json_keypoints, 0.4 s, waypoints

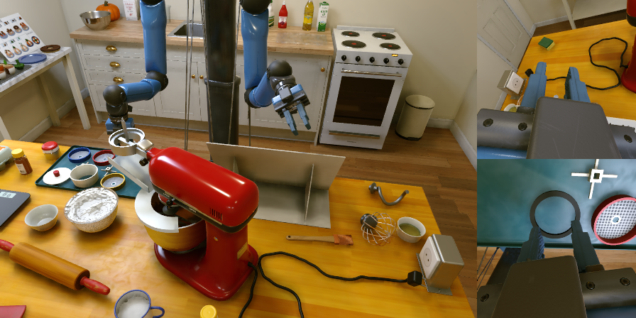R 462 -191 83, 5 0 -100, 38 -92 2, 38. L 533 493 361, 80 49 -34, 26 -80 -54, 27. Base. Camera 1335 587 837, -76 -26 -60, -33 94 1
{"right": {"points": [455.2, -190.8, 202.7, 450.7, -163.9, 82.3, 472.8, -217.4, 83.5]}, "left": {"points": [436.6, 433.8, 402.0, 538.9, 473.7, 348.2, 526.5, 511.7, 373.6]}, "base": [0.0, 0.0, 0.000]}

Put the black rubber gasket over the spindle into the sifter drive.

{"right": {"points": [453.0, -189.4, 177.5, 442.2, -163.0, 57.4, 464.3, -216.4, 57.6]}, "left": {"points": [437.0, 434.5, 401.7, 539.3, 474.4, 347.8, 526.9, 512.4, 373.1]}, "base": [0.0, 0.1, 0.000]}
